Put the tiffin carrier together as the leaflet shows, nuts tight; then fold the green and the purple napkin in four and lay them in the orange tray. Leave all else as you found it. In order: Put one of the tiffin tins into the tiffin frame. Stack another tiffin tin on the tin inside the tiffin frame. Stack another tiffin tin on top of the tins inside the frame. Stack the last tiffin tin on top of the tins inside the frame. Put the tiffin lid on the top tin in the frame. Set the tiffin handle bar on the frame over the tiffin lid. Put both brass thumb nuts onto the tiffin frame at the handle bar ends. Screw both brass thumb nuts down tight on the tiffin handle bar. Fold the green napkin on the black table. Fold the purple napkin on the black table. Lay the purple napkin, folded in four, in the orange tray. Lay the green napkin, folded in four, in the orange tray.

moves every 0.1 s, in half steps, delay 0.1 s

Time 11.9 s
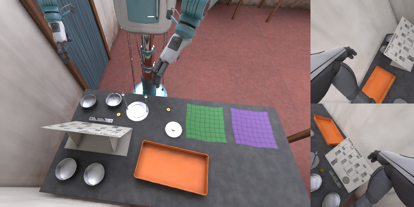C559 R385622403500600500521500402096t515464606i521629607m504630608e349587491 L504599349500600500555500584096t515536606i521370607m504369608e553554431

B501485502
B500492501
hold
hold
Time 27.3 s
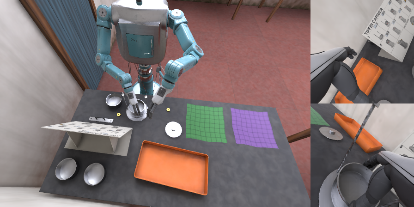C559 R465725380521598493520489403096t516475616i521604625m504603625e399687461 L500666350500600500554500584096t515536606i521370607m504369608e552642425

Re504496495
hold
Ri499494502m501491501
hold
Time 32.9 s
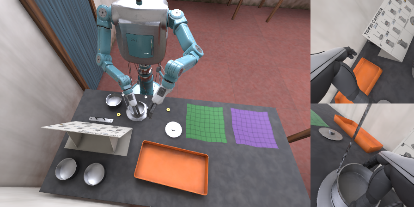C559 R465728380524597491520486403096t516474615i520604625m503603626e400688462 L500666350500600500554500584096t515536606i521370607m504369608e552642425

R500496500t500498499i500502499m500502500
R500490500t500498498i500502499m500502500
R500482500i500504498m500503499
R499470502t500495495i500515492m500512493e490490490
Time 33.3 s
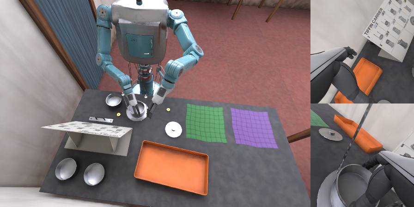C559 R465726380524597492520487403096t516471613i520603625m503605625e399688461 L500666350500600500554500584096t515536606i521370607m504369608e552642425

R498458506t500494495i500523486m500520486
R493458522500500503500t500494495i501517489m501516489
R486464545i501512490m501512492
R479474570502500504500i501506494
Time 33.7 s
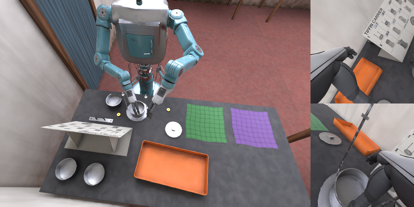C559 R464717385523597492520487403096t516464607i521624613m504625612e395687462 L500666350500600500554500584096t515536606i521370607m504369608e552642425

R471482586504500505500m500503498
R470486595504500508500
R470488598504498508500t500501501
R470488598504498508500t500502502e453506545
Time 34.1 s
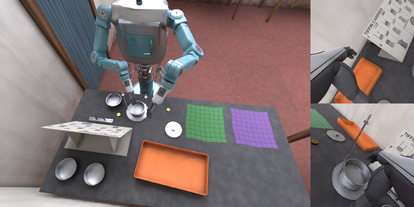C559 R457713404518598493521489403096t516464607i521627609m504628611e385691472 L500666350500600500554500584096t515536606i521370607m504369608e552642425

R467488596505500506500e451502543
R453490587504500508500
R439494569506498512500
R424500523507498513500
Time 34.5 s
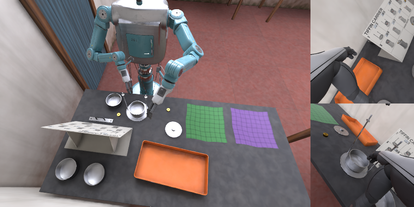C559 R446711422512599495522492403096t516466609i521627609m504628611e374690481 L500666350500600500554500584096t515536606i521370607m504369608e552642425

R418506475506498512500
R421510442504498511500
R428510427505500509500
R434512422504500508500
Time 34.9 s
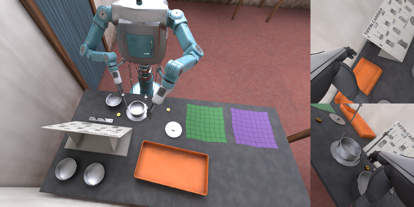C559 R430713412504600499523498403096t516466609i521627609m504628611e365683480 L500666350500600500554500584096t515536606i521370607m504369608e552642425

R441516426502500507500
R454528442501500506500
R468540460501500506500
R483544479
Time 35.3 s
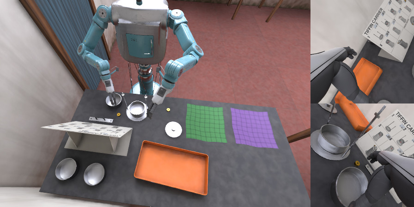C559 R419719399500600501524501403096t516466609i521627609m504628611e365681476 L500666350500600500554500584096t515536606i521370607m504369608e552642425

R493536492
R500520500
hold
hold
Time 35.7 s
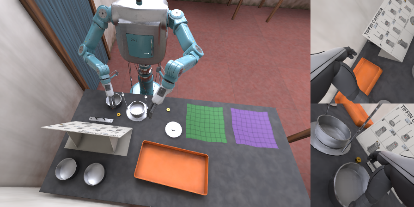C559 R419724398499600501523501403096t516466609i521627609m504628611e366682477 L500666350500600500554500584096t515536606i521370607m504369608e552642425

R500500500
R500502500t499503502i500498502m500497502
R500514503498500499500t499505504i500495504m500495504
R501528506t500505504i500495504m500495504
R499534504498498499500i500495504m500495504
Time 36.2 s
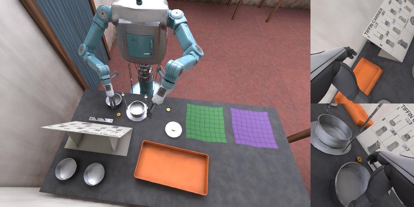C559 R419726399500600500523500403096t515470612i521623613m504624614e366683478 L500666350500600500554500584096t515536606i521370607m504369608e552642425

R500532503t500502502i500496504m500495504
R500520500500500500500t500502501i500495503m500495503
Rt500502501i500494504m500495503
Rt500502502i500494504m500495504
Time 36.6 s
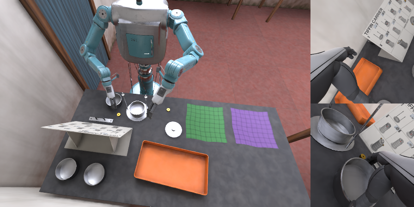C559 R419731399500600500524500403096t515472614i521617617m504617618e367684479 L500666350500600500554500584096t515536606i521370607m504369608e552642425

Rt500502501m500496503
Rt500502501i500495503m500495503
Rt500503502i500494503m500495503
Rt500504503i500499501m500495503
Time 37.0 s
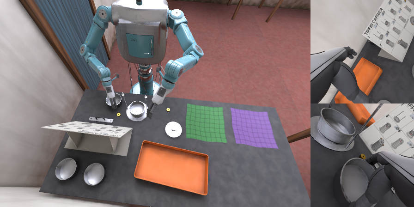C559 R419731399500600500524500403096t515475616i521612621m504612622e367684479 L500666350500600500554500584096t515536606i521370607m504369608e552642425

Rt500505503m500495503
Rt500500499i500501499m500495502
Rm500495501
Rt500502501i500495502m500499500
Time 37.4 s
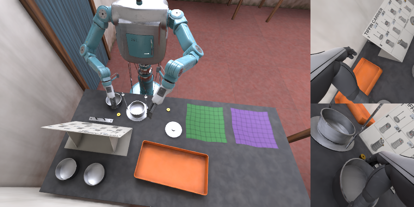C559 R419731399500600500524500403096t516477617i521612621m504607625e367684479 L500666350500600500554500584096t515536606i521370607m504369608e552642425

Rt499508503i500494503m500499500
Rt500512504i500492503m500498500
Rm500496501
Rt500506502i499491503m500495501
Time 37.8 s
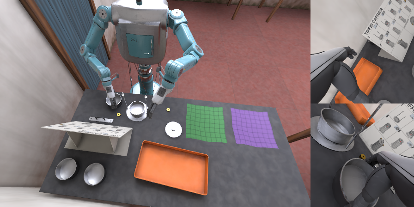C559 R419731399500600500524500403096t516482619i521611621m504608625e367684479 L500666350500600500554500584096t515536606i521370607m504369608e552642425

Rt499505502m500494501
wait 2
R500478503
R501456506e485484493
R501438518
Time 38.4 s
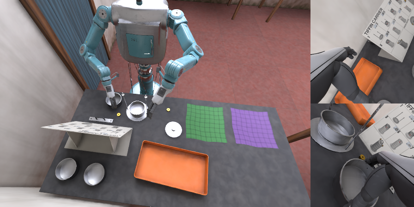C559 R419726400500600500524500403096t516483620i521610622m504608625e365683479 L500666350500600500554500584096t515536606i521370607m504369608e552642425

R504434534500502500500
R527440546t498504501i500492503
R556452548
R584472535501502498500
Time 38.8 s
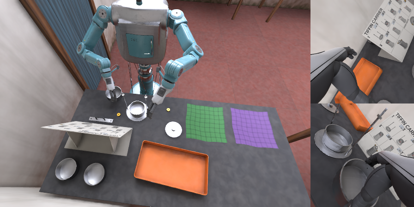C559 R425714409500600500523500403096t515482620i522610622m504608625e364682479 L500666350500600500554500584096t515536606i521370607m504369608e552642425

R602488515
R609496509
R611496507
R609496509e589516457
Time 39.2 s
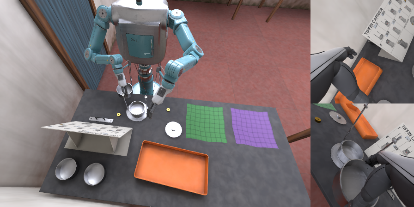C559 R447712412501600500522500402096t515482620i522610622m504608625e381688470 L500666350500600500554500584096t515536606i521370607m504369608e552642425

R608496505e587508459
R589498486e578500464
R566500460e564490466
R531504440e537484468
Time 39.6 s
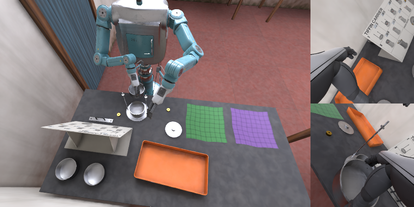C559 R466712409500600500522500402096t515482620i522610622m504608625e398688463 L500665350500600500554500584096t515536606i521370607m504369608e552642425

R503506427e518480471
R489506423e508478473
R487504425
R488504430t499504501i498492502m501493501
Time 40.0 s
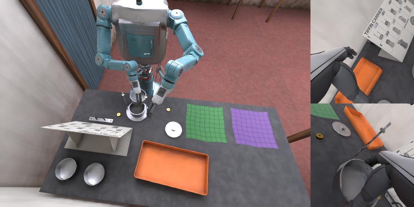C559 R466713393500600501522501403096t515482620i522610622m504608625e401684457 L500666350500600500554500584096t515536606i521370607m504369608e552642425

R490504434
R490504444
R493502460
R496500479
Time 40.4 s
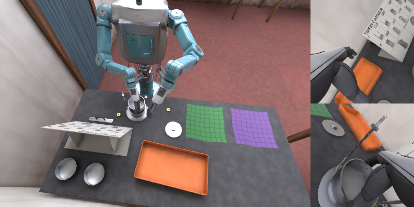C559 R465714382501600501522501403096t515482620i521609622m504607625e404680453 L500666350500600500554500584096t515536606i521370607m504369608e552642425

hold
hold
R500500500500502500500
hold
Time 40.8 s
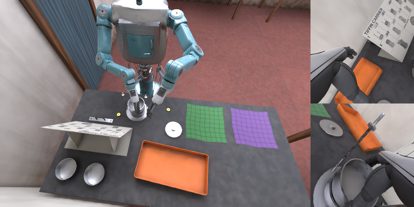C559 R464714381501600500522500402096t515482620i521609622m504607625e405679452 L500666350500600500554500584096t515536606i521370607m504369608e552642425

hold
R499500502497500500500
R500502503496500502500
R500504503496500502500
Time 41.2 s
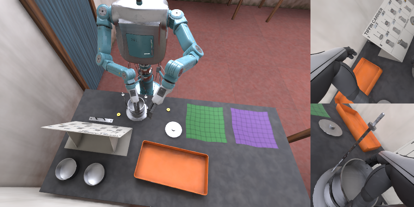C559 R464715381500600499521499402096t515482619i521609622m504607625e404680453 L500666350500600500554500584096t515536606i521370607m504369608e552642425

R502502501
R500506500
R500508500
R500510500
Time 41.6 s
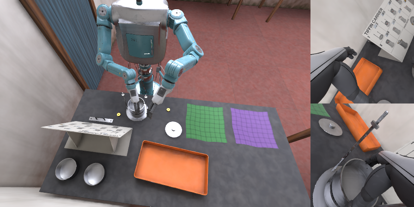C559 R464716381500600498522498402096t515482619i521609622m504607625e404680453 L500666350500600500554500584096t515536606i521370607m504369608e552642425

R500510500
R500510500
R500508500
R500506500
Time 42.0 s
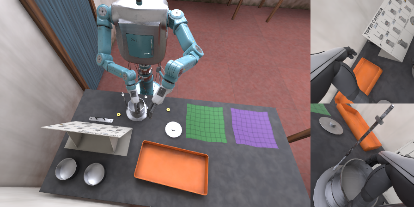C559 R464718381500600498522498402096t515482619i521609622m504607625e405681454 L500666350500600500554500584096t515536606i521370607m504369608e552642425

hold
hold
Rt499502500i500497501m501497500 L519500512500498500500t500499501i500501501m500501501
R499502502t500501500i500500501m500500501 L540496523500494500500t500495504i500504503m500503501
Rt500499500i500501500m500501500 L562492535500490500500t500499501i500501501m500501500
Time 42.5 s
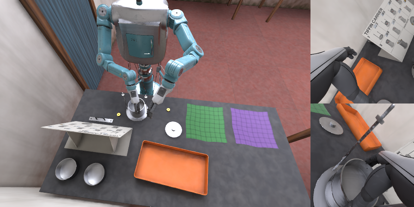C559 R464718381500600497522497402096t515481619i521609622m504607625e405681454 L502666352500600500553500585096t515536607i521371607m504370609e557643427

R500498500t500498499i500500499m500501499 L574492542500488500500t500494504i500504503m500503502
R500490500t499498499i500500499m500502498 L583492549500488500500t499500500i500500501m500501502
R500478500t502497499i500502498m500503498 L589492551502488501500t500498501i500502501m500501500
R500462503t501493496i500509494m500512492 L591490552503486500500t500502498i500499499m500499500
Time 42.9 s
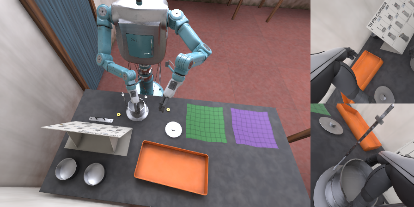C559 R464717381500600498522498402096t515479618i521611621m504610624e404681453 L518664361500600499546501589096t515532610i521373610m504372610e573645436

R501454511t501488492i500514490m500515489 L591490552501486498500t500502499
R506458535t500491493m500513490 L591490552500486500500
R511468564t499496496e484510511 L593490554502486501500
R513480588t499499498e481520521 L593490554503486500500m500501500
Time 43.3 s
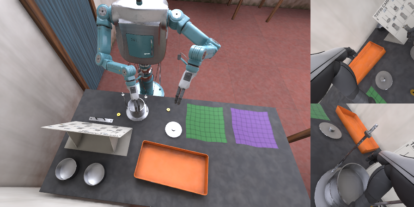C559 R465708386500600498521498402096t516468611i521624611m504625613e402681454 L538662373500600499536501593096t515534609i521373609m504371610e588644450

R510484601e484526528 L590490554501486498500
R492484602502498501500e473526532 L590490554500486500500
R466480593e460520532 L591490552500486500500
R434476566e438508531 L591490552501486498500
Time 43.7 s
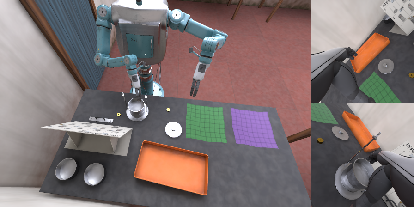C559 R464704407500600497522497403096t515467610i521625610m504626611e396686460 L557660385500600499526501597096t515534609i521373609m504372610e600637468

R408474538 L589490551503486500500
R396474521 L591490552502486501500
R393474514 L591490552500486500500
R393474514503498500500 L593490554500486500500e503438588
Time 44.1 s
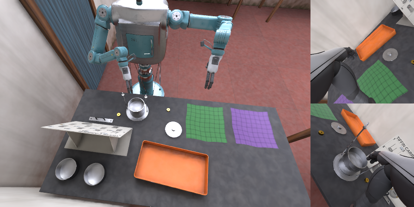C559 R445698414500600497522497403096t515467610i521625610m504627611e378684467 L576657397500600500516500599096t515534609i521373609m504373610e605622490

R393474514 L591490552500486500500e497456579
R395474512502498501500 L591490552501486498500e493466571
R395474512 L593492554501486498500
R395474512502500501500 L591492552500486500500
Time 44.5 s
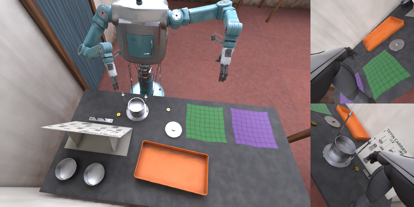C559 R422693417500600498524498403096t515467610i521625610m504627611e360677478 L596655409500600500506500600096t515534609i521373609m504373610e603614506

R396474513 L589490551500486500500
R406478511502500501500 L580492547501488498500
R420480509 L568494540501490498500
R440486506502500501500 L551496529501492498500
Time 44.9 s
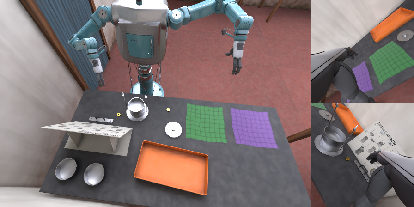C559 R401688419500600499524499403096t515467610i521625610m504627611e346666491 L613653420500600500496500600096t515534609i521373609m504373610e601612515

R458490505 L535496520
R478496503 L518498509500498500500
hold
L500500500
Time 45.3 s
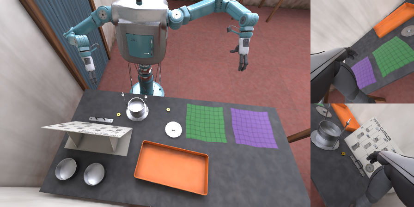C559 R394686420499600499524500403096t515467610i521625610m504627611e343662496 L620653423500600500494500600096t515534609i521373609m504373610e601612516

hold
hold
B501501496
B504502488
B507502480
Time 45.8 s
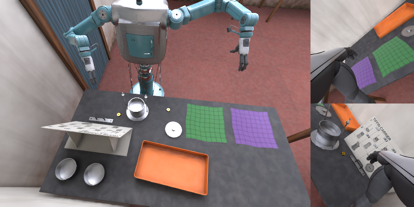C559 R393686420499600500523500403096t515467610i521625610m504627611e343662497 L619653422500600499494501600096t515534609i521373609m504373610e601612513

R500500497 B510503472
B513504465
B515505458
B517506451
